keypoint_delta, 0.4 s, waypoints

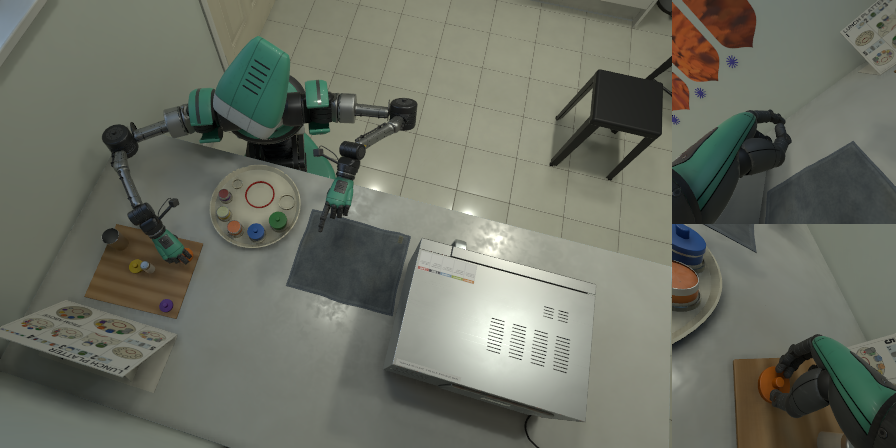R -545 1486 468, -1 100 0, 66 0 -76, 23, tips 15 27 124, 24 65 125, 7 66 125, -10 40 66, -22 39 60. L -21 1285 521, -14 88 -45, 26 47 85, 0, tips 33 -78 95, 29 -110 121, 5 -40 64, -10 -38 59, -22 -38 54. Base. Camera 1522, 0 93 36, 100 0 0

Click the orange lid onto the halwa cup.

R499505500508501493494501509t500507499i500498500m500498499r500500499l501501499 L501500500498500500498499500t500500501i500500500m500500500r500500500l500500500 B500500500
